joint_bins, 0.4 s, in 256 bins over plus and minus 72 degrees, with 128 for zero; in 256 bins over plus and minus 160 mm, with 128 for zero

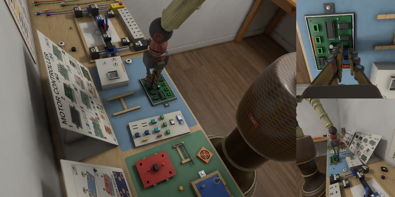R joints 30 35 35 82 0 27 -127, 543 -292 54, 1 0 -100, 99 12 1, 12. Torso joints 378. Base. Camera 788 252 755, -24 -54 -81, -96 27 10

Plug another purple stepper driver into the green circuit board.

128 128 128 128 128 128 127 13 128 128 128 128
